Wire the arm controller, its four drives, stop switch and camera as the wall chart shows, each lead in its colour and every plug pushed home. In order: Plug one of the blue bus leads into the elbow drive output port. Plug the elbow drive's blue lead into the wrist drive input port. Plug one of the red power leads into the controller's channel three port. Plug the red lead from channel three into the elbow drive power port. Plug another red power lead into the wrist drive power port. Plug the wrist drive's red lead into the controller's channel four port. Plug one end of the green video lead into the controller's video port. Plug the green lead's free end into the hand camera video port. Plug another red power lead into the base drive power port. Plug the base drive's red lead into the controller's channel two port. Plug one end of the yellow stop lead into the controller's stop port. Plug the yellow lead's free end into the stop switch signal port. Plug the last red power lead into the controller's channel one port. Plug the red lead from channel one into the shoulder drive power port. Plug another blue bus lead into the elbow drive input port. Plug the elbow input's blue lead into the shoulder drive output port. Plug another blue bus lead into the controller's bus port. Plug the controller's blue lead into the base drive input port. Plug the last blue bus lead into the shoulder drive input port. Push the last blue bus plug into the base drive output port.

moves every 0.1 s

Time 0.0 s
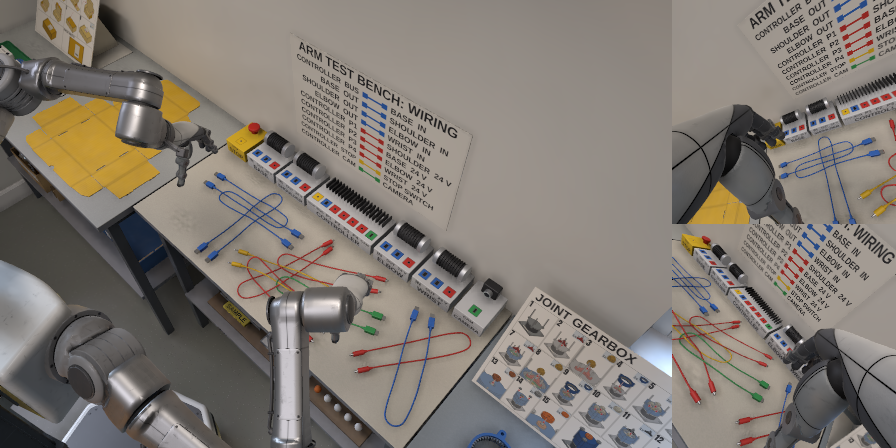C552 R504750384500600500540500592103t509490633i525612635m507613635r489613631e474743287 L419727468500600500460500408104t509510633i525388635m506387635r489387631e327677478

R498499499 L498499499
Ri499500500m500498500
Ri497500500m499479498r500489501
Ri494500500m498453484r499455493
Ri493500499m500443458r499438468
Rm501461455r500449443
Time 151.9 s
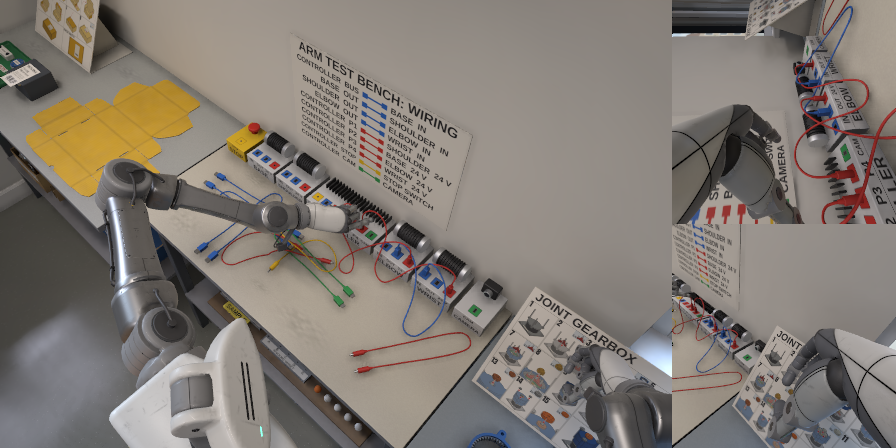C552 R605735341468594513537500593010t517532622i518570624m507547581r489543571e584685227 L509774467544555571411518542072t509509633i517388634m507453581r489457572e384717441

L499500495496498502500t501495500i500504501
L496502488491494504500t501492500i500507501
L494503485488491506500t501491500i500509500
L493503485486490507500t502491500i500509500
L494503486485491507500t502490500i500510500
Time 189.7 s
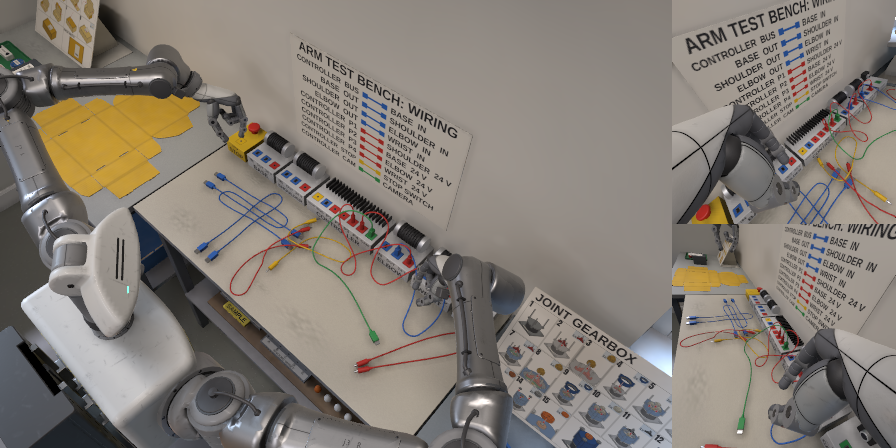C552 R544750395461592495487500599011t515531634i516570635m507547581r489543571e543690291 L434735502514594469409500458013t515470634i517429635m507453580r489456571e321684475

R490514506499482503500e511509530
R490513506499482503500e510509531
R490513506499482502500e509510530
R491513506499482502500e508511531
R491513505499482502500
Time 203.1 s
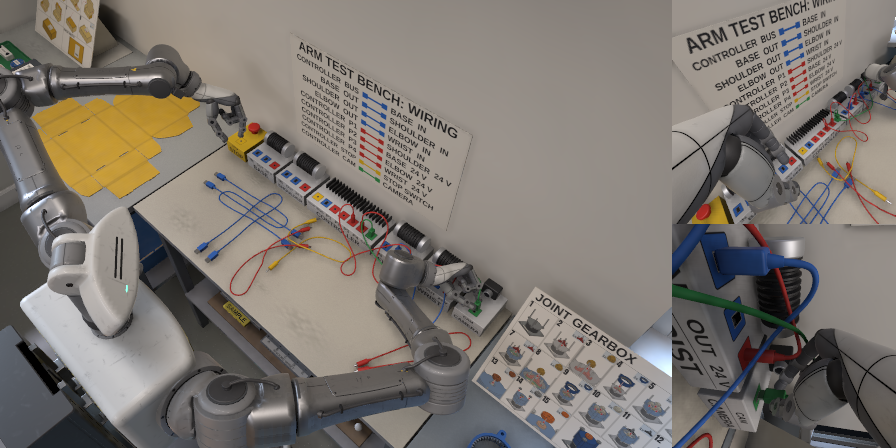C552 R588795415563556446571486569002t516538634i520563636m507549568r489546560e547737342 L434735502515594469409500458013t515470634i517429635m507453580r489456571e321683475

Rt504532485i504467483
Rt504535483i507465481
Rt504535483
R501501498t504535483
R501499497t504536483
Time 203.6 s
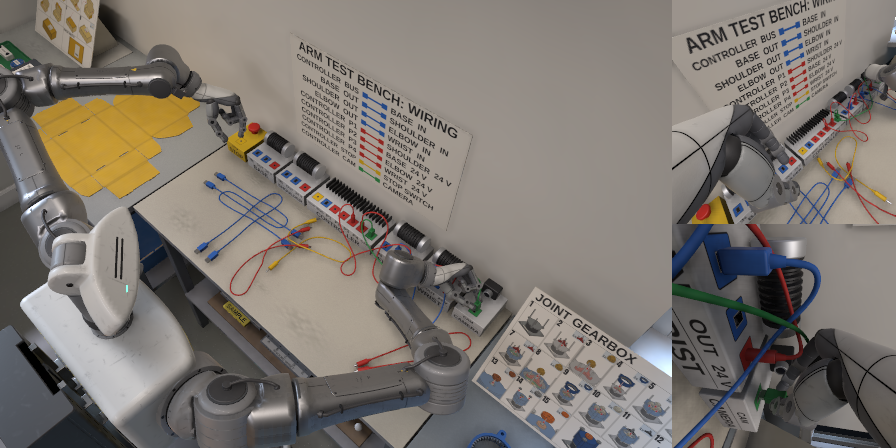C552 R588795415563556446571486569001t516538634i518562636m507549568r489546560e547737342 L434735502515594469409500458013t515470634i517429635m507453580r489456571e321684475

R501497497t505536483
R500495498t504535483e501494501
R500494498t503528489i505472487m500500499
Rt502520493i503479492r500501499
Rt502518494i503482493r500501500
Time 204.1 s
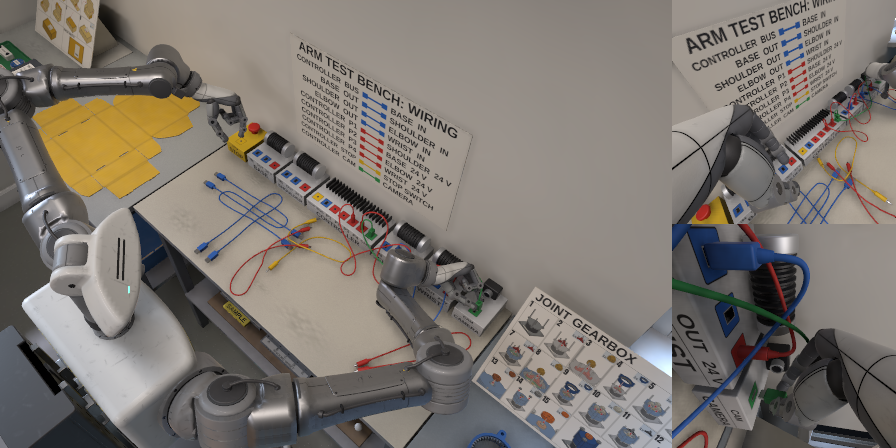C552 R588793414563556446571486569002t516537634i517563636m507549567r489547560e548735341 L434735502515594469409500458013t515470634i517429635m507453580r489456571e321684475

Rt502518494i503481493
Rt502518494
Rt502519494m500500501r500499500
Rt502519494
Rt502519494
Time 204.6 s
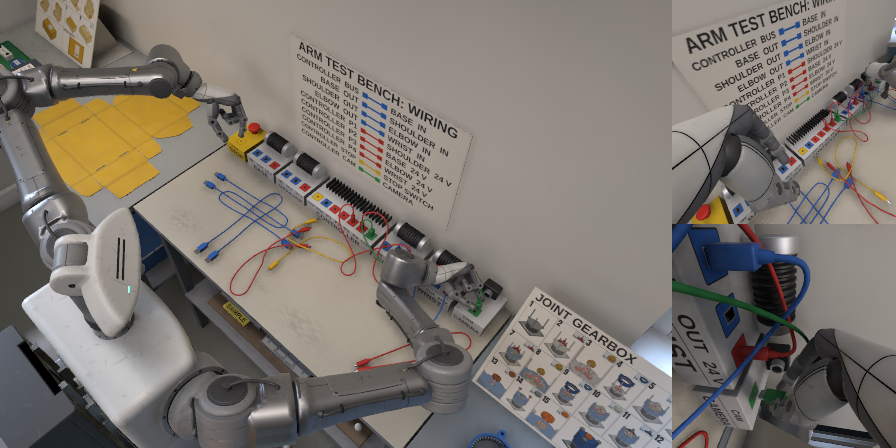C552 R588793414563556446571487569003t516537635i517563636m507549567r489547560e548735341 L434735502514594469409500458013t515470634i517429635m507453580r489456571e321684475

Rt502519494
Rt502519494
Rt502519494
Rt502519494
Rt502519494
Rt502519494
Rt502519494
Rt502519494
Rt502519494
Rt502519494
Rt502519494
Rt502519494
Rt502519494
Rt502519494
Rt502519494
Rt502519494
Rt502519494
Rt502519494
Rt502519494
Rt502519494
R500499499500500501500t502519494
R500499499500499504500t502519494
R500499499499498506500t502519494
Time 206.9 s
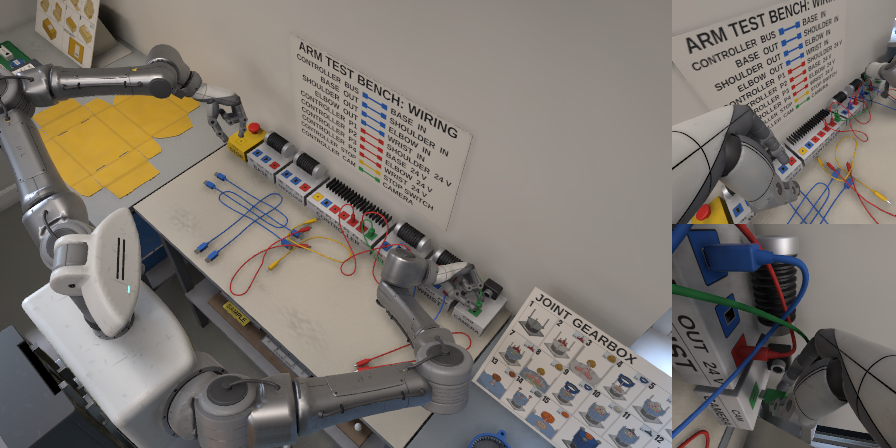C552 R588794414562557446571488569003t516537635i517563636m507549568r489546560e548734341 L434735502514594469409500458013t515470634i517429635m507453580r489456571e321684475

R500499499499498507500t502519494
R500498499499497508500t502519494
R501498499498497508500t502519494
R501499499498498507500t502521493i504479492
Rt502519493i503481493
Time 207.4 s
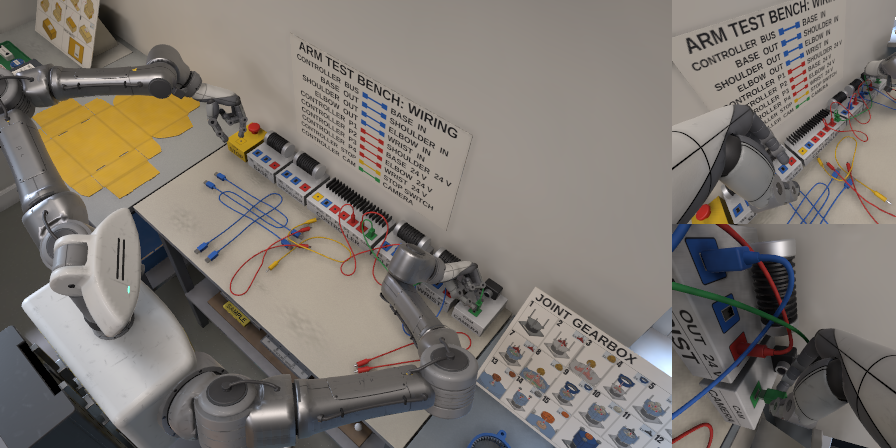C552 R588794414556563447569500573003t516537635i517563636m507549568r489546560e549731338 L434735502514594469409500458013t515470634i517429635m507453580r489456571e321684475

R500500499t502519494
R499501499t502519494
R499502499t502519494
R500503499t502519494
R500504498t502519494
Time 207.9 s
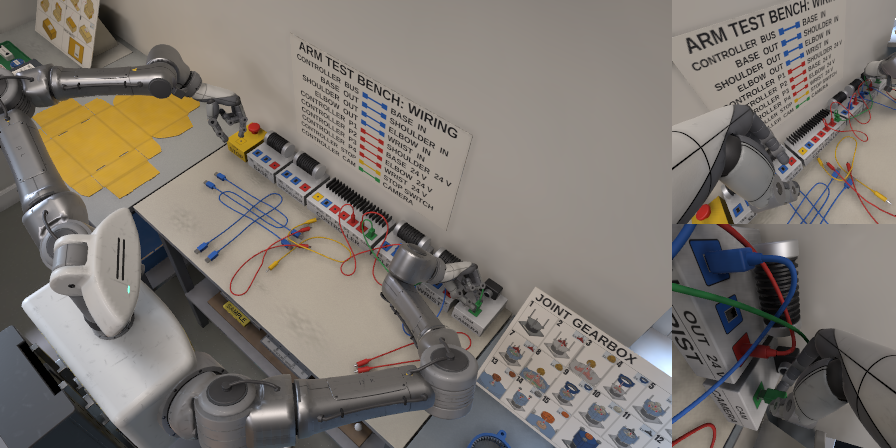C552 R588795415555564447568501573003t516537635i517563636m507549568r489546560e549732338 L434735502514594469409500458013t515470634i517429635m507453580r489456571e321684475

Rt502521493i504479492
Rt503524491i505475490
R501503499t503528489i505472488
Rt504531486i506469485
Rt504537483i507465482
